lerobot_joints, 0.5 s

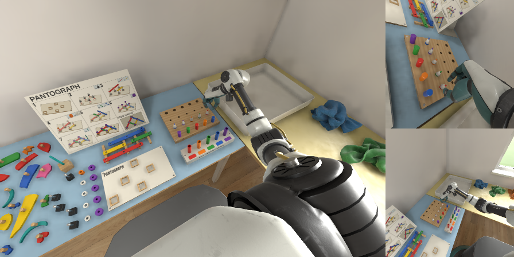R joints 25 36 80 62 -80 -48, 515 -399 99, 0 1 -100, 73 68 0, 10, tips 15 28 124, 15 65 125, 7 43 74, -10 40 66, -22 39 60. Torso joints 361. Base. Head -29 54. Camera 69 -41 702, 50 -28 -82, -48 -88 1
{"j1.pos": 24.9, "j2.pos": 36.1, "j3.pos": 80.3, "j4.pos": 61.7, "j5.pos": -80.2, "j6.pos": -47.6, "grip.pos": 11, "thumb_x.pos": 15.0, "thumb_y.pos": 28.5, "thumb_z.pos": 124.1, "index_x.pos": 15.0, "index_y.pos": 64.7, "index_z.pos": 125.2, "middle_x.pos": 6.7, "middle_y.pos": 43.2, "middle_z.pos": 74.1, "ring_x.pos": -9.7, "ring_y.pos": 40.2, "ring_z.pos": 65.9, "little_x.pos": -21.5, "little_y.pos": 39.0, "little_z.pos": 59.5, "t1.pos": 361.1, "forward.pos": 0.0, "left.pos": 0.0, "turn_left.pos": 0.0, "pan.pos": -28.8, "tilt.pos": 53.5}

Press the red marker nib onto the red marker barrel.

{"j1.pos": 26.7, "j2.pos": 32.5, "j3.pos": 75.9, "j4.pos": 55.6, "j5.pos": -76.2, "j6.pos": -44.9, "grip.pos": 11, "thumb_x.pos": 15.0, "thumb_y.pos": 28.4, "thumb_z.pos": 124.1, "index_x.pos": 14.8, "index_y.pos": 64.9, "index_z.pos": 125.2, "middle_x.pos": 6.6, "middle_y.pos": 43.4, "middle_z.pos": 73.9, "ring_x.pos": -9.7, "ring_y.pos": 40.4, "ring_z.pos": 65.4, "little_x.pos": -21.6, "little_y.pos": 39.1, "little_z.pos": 59.5, "t1.pos": 361.1, "forward.pos": 0.0, "left.pos": 0.0, "turn_left.pos": 0.0, "pan.pos": -28.8, "tilt.pos": 53.4}
